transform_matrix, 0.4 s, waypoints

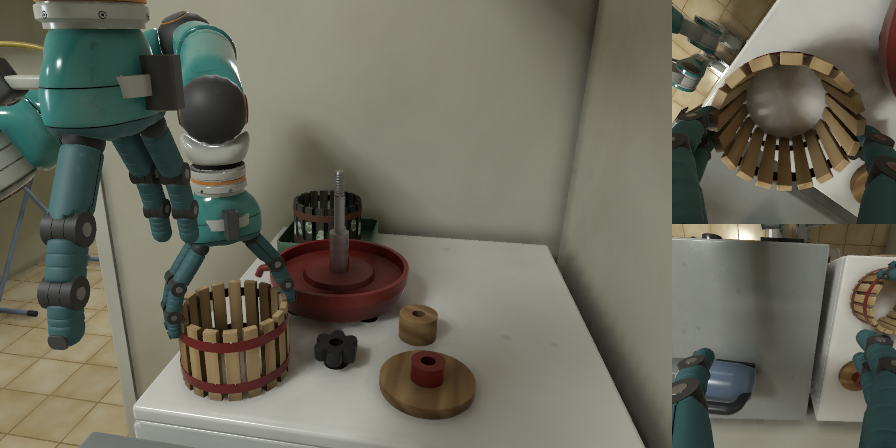R 435 -62 251, 0 0 -100, 0 100 0, 126, tips 0 -75 146, 12 74 147, -12 74 147. L 420 172 86, 1 0 -100, 83 56 0, 126, tips 0 76 144, 12 -68 147, -12 -68 147. Base. Camera 605 -362 394, -10 93 -34, 99 10 0
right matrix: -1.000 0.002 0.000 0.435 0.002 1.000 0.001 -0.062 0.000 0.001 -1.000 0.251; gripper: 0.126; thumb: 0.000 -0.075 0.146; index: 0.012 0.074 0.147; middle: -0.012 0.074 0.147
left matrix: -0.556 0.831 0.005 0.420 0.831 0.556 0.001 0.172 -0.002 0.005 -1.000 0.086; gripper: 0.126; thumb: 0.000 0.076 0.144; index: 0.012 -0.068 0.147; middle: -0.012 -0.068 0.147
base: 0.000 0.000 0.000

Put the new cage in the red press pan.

left matrix: -0.535 0.845 0.005 0.421 0.845 0.535 0.001 0.175 -0.002 0.005 -1.000 0.129; gripper: 0.111; thumb: 0.000 0.030 0.152; index: 0.012 -0.034 0.149; middle: -0.012 -0.034 0.149
